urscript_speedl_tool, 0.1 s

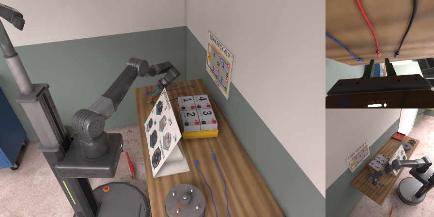R -129 973 1455, -71 71 -4, 6 0 -100, 30. Base. Camera 1013, -4 61 79, 100 6 0

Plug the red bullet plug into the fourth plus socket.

speedl(in_tool([0.034, -0.001, 0.034, 0.00, 0.00, 0.00]), a=5)
rq_move(185)
set_base([0.000, 0.000, 0.00])
